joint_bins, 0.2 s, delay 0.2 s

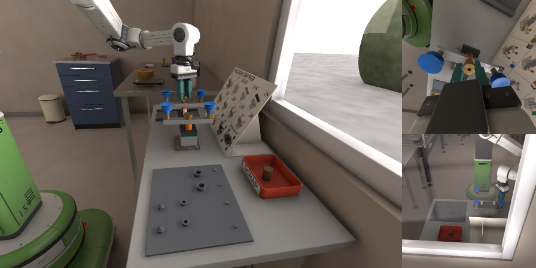R joints -90 62 100 121 -61 -96 -154, 630 126 177, 0 0 -100, 85 53 0, 28. Torso joints 560. Base. Camera 564 -649 395, 16 88 -45, 99 -16 3

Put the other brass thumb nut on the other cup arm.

128 127 129 127 129 129 129 0 128 128 128 128
